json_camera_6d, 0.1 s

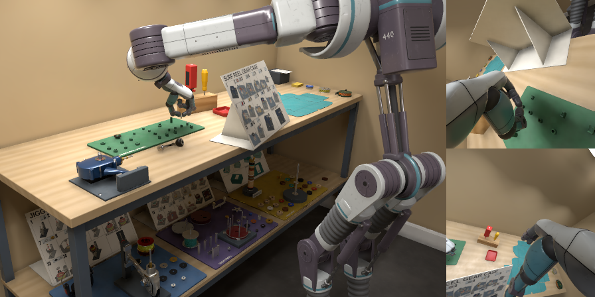R 165 -631 1653, -3 93 37, -43 -35 83, 119, tips 21 -14 152, 30 130 154, 6 130 155. L -176 -137 1765, -7 85 53, -94 13 -33, 0, tips 24 -45 133, 27 -68 135, 9 -55 80. Base. Camera 584, 3 -93 -37
{"right": {"position": [0.165, -0.631, 1.653], "rotation": [-0.900, 0.133, -0.415, -0.435, -0.347, 0.831], "gripper": 0.119, "thumb": [0.021, -0.014, 0.152], "index": [0.030, 0.130, 0.154], "middle": [0.006, 0.130, 0.155]}, "left": {"position": [-0.176, -0.137, 1.765], "rotation": [0.345, 0.516, -0.784, -0.936, 0.126, -0.329], "gripper": 0.000, "thumb": [0.024, -0.045, 0.133], "index": [0.027, -0.068, 0.135], "middle": [0.009, -0.055, 0.080]}, "base": [0.000, 0.000, 0.000]}

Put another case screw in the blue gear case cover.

{"right": {"position": [0.165, -0.631, 1.653], "rotation": [-0.900, 0.133, -0.415, -0.435, -0.347, 0.831], "gripper": 0.119, "thumb": [0.021, -0.014, 0.152], "index": [0.030, 0.130, 0.154], "middle": [0.006, 0.130, 0.155]}, "left": {"position": [-0.177, -0.142, 1.760], "rotation": [0.361, 0.514, -0.778, -0.930, 0.132, -0.344], "gripper": 0.000, "thumb": [0.025, -0.049, 0.131], "index": [0.028, -0.066, 0.134], "middle": [0.009, -0.055, 0.079]}, "base": [0.000, 0.000, 0.000]}
